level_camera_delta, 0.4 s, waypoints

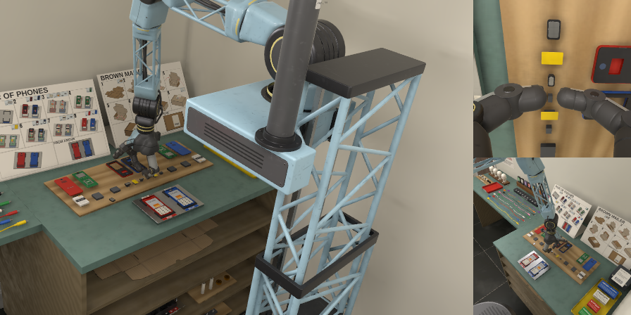R -215 976 1561, -3 100 4, -71 -4 70, 10, tips 0 -18 158, 30 124 157, 0 15 160, -30 124 157. Camera 1022, 7 49 87, 99 -13 0

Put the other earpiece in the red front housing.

R498525500500499501500t500500500i500500500m500499500r500500500
